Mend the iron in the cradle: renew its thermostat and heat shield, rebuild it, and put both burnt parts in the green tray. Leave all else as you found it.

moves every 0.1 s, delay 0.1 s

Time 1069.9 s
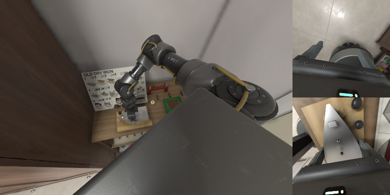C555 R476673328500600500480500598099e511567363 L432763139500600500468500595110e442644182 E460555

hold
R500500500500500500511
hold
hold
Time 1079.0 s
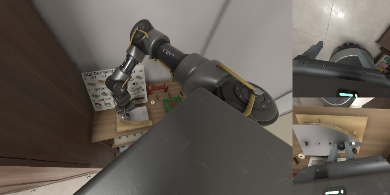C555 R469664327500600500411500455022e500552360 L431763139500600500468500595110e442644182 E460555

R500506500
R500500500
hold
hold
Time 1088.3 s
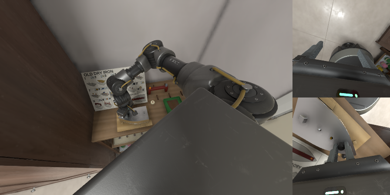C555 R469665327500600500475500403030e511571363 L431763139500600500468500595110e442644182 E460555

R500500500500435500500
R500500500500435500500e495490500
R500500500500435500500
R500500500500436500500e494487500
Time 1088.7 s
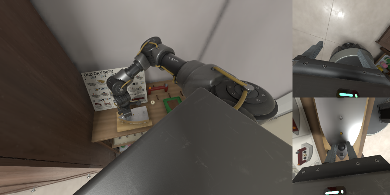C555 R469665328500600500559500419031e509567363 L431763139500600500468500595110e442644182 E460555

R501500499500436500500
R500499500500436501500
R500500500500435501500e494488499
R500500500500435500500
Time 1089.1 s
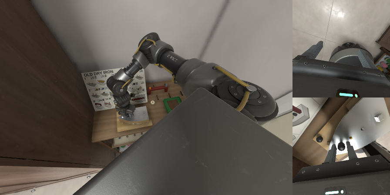C555 R469665327499600500600501493031e507563363 L431763139500600500468500595110e442644181 E460555

R500500500501436500500
R500500500501436500500
R500500500500436500500e493488498
R501500500500436500500e496491499
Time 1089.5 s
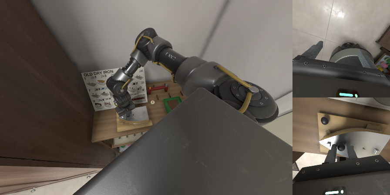C555 R469665327500600500569500572031e504559361 L431763139500600500468500595110e442644182 E460555

R500499500500435500500e500499500
R500499500500436500500
R500500500500436500500e502502501
R500500500500435500500
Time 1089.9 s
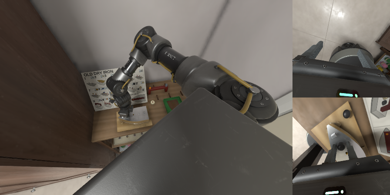C555 R469665327500600500489500599031e503558361 L431763139500600500468500595110e442644182 E460555

R500501500500436500500
R500500500500436500500e501499501
R500500500500435500500
R501500500500436500500e502502501
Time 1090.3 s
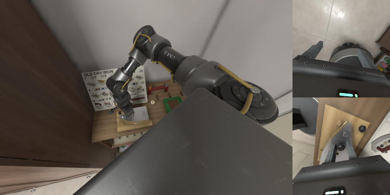C555 R469665327500600500417500555031e503558361 L432763139500600500468500595110e442644182 E460555

R500500500500436500500e502502501
R501500500500435500500
R499499500500444500485
R499499500500484500500
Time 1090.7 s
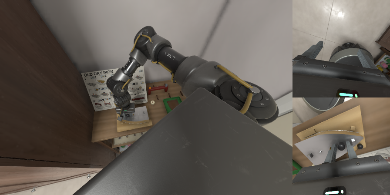C555 R469665327500600500403500474031e503557361 L431763139500600500468500595110e442644181 E460555

R500500500500529500500
R501501500500557500500
R500501500500564500500
R500501500500565500500e506510502
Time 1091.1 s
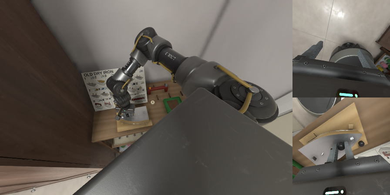C555 R469665327500600500404500530021e505560362 L431763139500600500468500595110e442644181 E460555

R500501500500565501500
R500501500500566501500
R500501500500566500500
R500501500500565500500
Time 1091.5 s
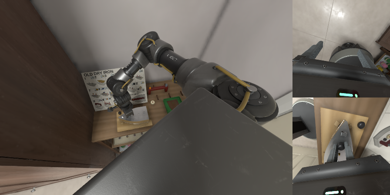C555 R469665327500600500462500593021e507565363 L431763139500600500468500595110e442644181 E460555

R499501500500564500500e505509501
R499501500500564500500
R499501501500565500500
R499501501500565500500
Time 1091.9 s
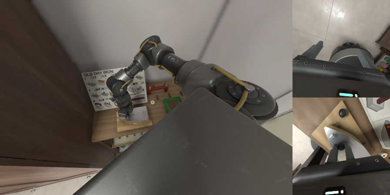C555 R469665327500600500546500589021e509568363 L431763139500600500468500595110e442644182 E460555

R500501501500565500500
R500501501500565501500e504507500
R500501501500566501500e500497501
R500501501500565500500
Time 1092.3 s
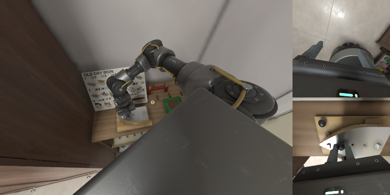C555 R469665327500600500598500521021e511571363 L431763139500600500468500595110e442644182 E460555

R500501501500565500500
R500501501499565500500e502502500
R500501501499565500500e499497500
R500501501500566500500
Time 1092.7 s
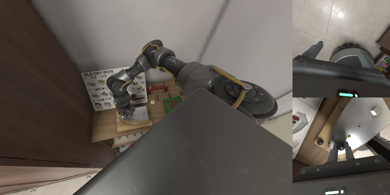C555 R469665327500600500579500439021e511571363 L431763139500600500468500595110e442644182 E460555

R500501501500565500500e500500500
R501501501500565500500e499498500
R501501501500565500500
R501501501500565500500
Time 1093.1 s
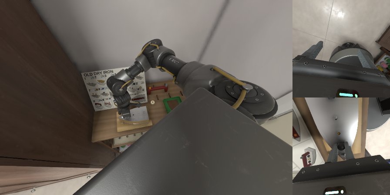C555 R469665327500600500503500400021e511571363 L432763139500600500468500595110e442644182 E460555

R501501501500557500510e504507500
R501501500500516500500
R501501500500471500500
R499500500500443500500
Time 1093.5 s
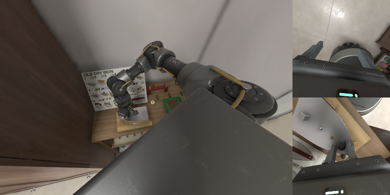C555 R469666327500600500476500403031e511572363 L431763139500600500468500595110e442644182 E460555

R500500500500436500500e496489501
R500500500500436500500
R500499500500435500500
R500500500500435500500e494488500
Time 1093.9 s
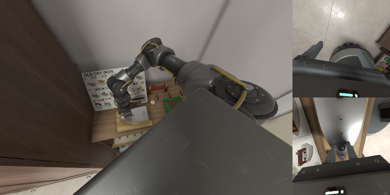C555 R469666327500600500558500419031e510569363 L431763139500600500468500595110e442644181 E460555

R500500500500435500500
R500500500500436500500
R500499500500436500500
R500499500501435501500e494488499
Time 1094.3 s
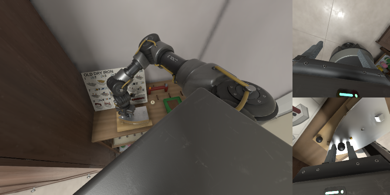C555 R469666327500600500600500493031e507564363 L432763139500600500468500595110e442644182 E460555

R500500500500435501500
R500500500500436500500
R500500500500436500500e492489497
R500500500501436500500
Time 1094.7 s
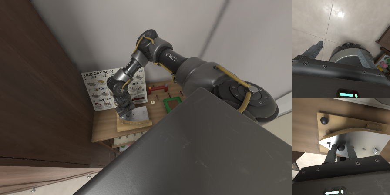C555 R469666327500600500569500572031e505560362 L431763139500600500468500595110e442644182 E460555

R500500500501436500500
R500500500500435500500e500500500
R500499500500435500500
R501500501500436500500e504503502
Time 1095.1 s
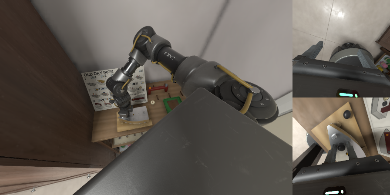C555 R469666327500600500489500599031e503558361 L431763139500600500468500595110e442644182 E460555

R500500500500436500500
R500500500500436500500
R500499500500435500500e502501501
R500500500500435500500
